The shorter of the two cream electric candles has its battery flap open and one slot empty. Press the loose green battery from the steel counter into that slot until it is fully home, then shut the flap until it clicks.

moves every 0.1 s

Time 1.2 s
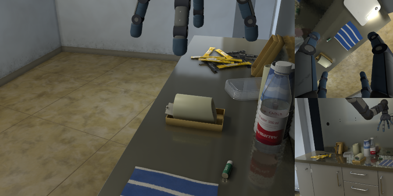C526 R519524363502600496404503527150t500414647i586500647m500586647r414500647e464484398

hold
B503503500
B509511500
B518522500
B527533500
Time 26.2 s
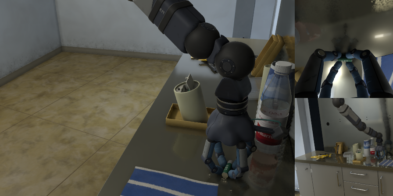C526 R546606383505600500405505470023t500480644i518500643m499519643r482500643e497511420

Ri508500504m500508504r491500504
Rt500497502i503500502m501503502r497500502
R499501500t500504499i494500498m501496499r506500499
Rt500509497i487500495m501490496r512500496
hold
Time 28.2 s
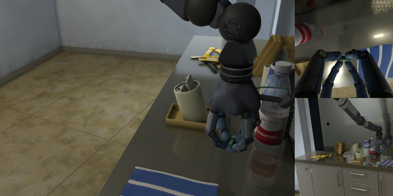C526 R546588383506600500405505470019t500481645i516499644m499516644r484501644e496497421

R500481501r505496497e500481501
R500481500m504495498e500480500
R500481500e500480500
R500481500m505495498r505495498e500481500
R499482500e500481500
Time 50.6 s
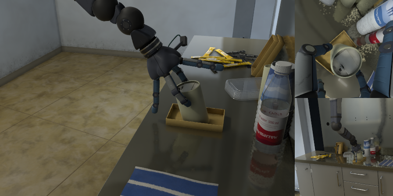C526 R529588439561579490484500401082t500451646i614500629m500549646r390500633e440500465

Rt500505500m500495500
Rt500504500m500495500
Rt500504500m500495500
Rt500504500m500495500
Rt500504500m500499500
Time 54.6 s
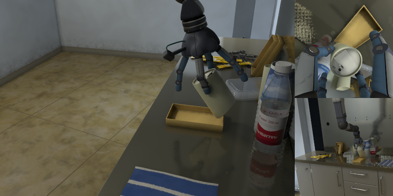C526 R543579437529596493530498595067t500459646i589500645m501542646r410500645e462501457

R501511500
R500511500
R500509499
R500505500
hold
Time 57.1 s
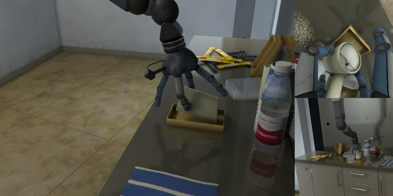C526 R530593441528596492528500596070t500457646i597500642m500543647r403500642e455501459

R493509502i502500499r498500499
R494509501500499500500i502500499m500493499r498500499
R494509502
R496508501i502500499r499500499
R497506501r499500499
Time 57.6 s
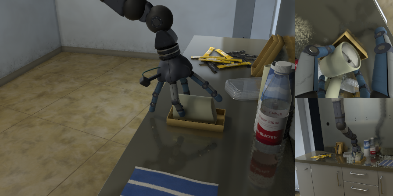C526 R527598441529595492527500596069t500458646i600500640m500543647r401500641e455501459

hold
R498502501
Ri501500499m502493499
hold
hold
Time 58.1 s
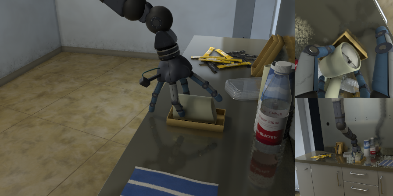C526 R527598442529595492527500596069t500458646i601500639m499543647r400500640e455501459

R499502500t500503499i499500500m501495499
Rt500501500i499500500m500498500
Rt500499500m499500500
Ri501500500m500501500
Rt500499500
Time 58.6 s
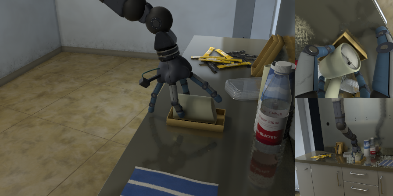C526 R527598442529596493527499596072t500457646i601500639m499545647r400500640e455501459

Rt500498500m501501500
Rt500496500m501502500
Rt500493500i504500497m501507500r495500497
Rt500491500i509500494m501509499r491500494
Rt500489500i510500492m500510499r489500492
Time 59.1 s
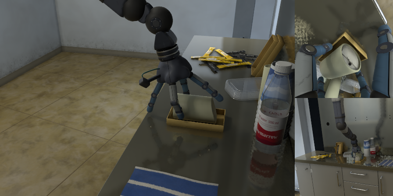C526 R527599442528596493527500596088t500448646i607500636m500552647r394500636e455501459

Rt500489501i509500493m500511500r491500493
Rt500490500m500509500r494500495
Rt500494500i504500497r496500497
hold
Rr499500499
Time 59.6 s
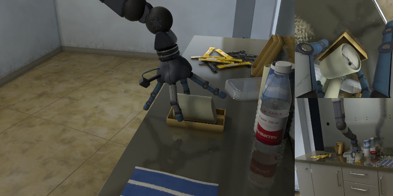C526 R527598442529596493527500596109t500437647i615500629m500562647r386500630e455501459

hold
Rr499500499
Rr498500498
hold
R499498500
R499495500r497500497
R498489501
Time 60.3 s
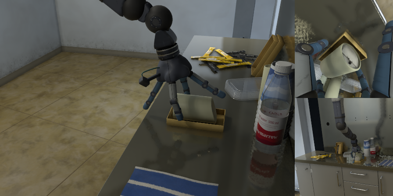C526 R527597442529596493527500596109t500437647i614500629m500562646r387500631e454501459

R496482501
R494476501500500499500
R493473501499500498500
R490474503498500495500
R487475504497500490500
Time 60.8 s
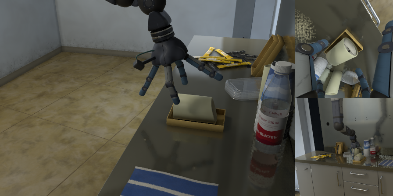C526 R524584442532594491527500596109t500437647i614500629m500562646r387500631e442501461

R483476505496500487500
R482478505496500486500
R486484503497500488500
R491490502498500492500
R497495501499500496500
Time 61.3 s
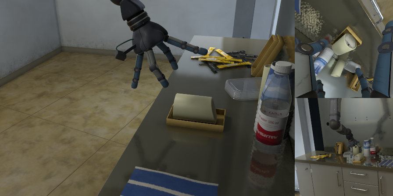C526 R516574444551585486527500596109t500437647i614500629m500562646r387500631e423496462

hold
hold
hold
hold
hold
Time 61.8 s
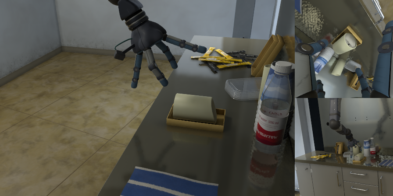C526 R516574444552584486527500596109t500437647i614500629m500562646r387500631e422495462

hold
hold
hold
hold
hold
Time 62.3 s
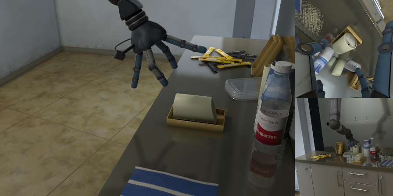C526 R516574444552584486527500596109t500437647i614500629m500562646r387500631e422495462

done
